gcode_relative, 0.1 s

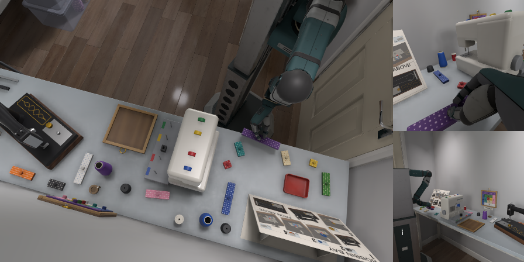R 167 -326 109, 63 -41 -66, -54 -84 0, 1, tips 15 36 124, 16 60 126, 7 45 64. Base. Camera 94 -805 1141, -16 29 -94, 80 60 5

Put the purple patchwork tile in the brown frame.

G91 G1 X-5.9 Y4.2 Z-1.5 A-0.2 B0.1 C-1.1 S0.0
M100 (thumb) -0.9 -1.1 0.9
M100 (index) -0.1 1.4 0.8
